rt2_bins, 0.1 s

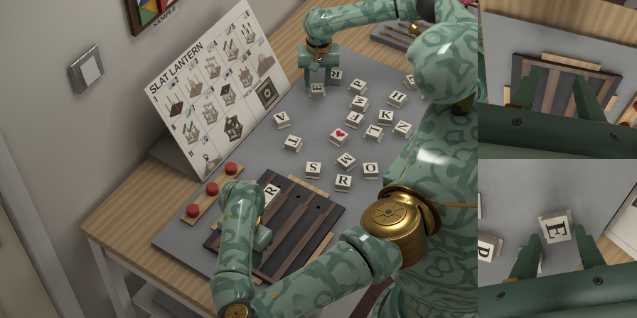R 559 -322 57, 1 0 -100, 81 59 0, 44. L 368 290 122, 0 -1 -100, 100 -1 0, 44. Base. Camera -166 949 1457, 41 -50 -76, -81 -58 -5

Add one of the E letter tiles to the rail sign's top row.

0 128 128 125 128 128 128 153 128 128 128 128 128 128 154 128 128 128
